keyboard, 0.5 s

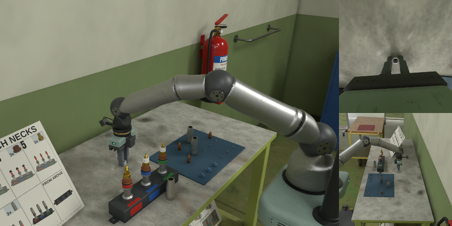R -159 690 1044, 0 100 0, 43 0 90, 20. Base. Camera 1525, 1 42 91, 100 -2 0

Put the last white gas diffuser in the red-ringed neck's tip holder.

> d4 r64 s24 x20
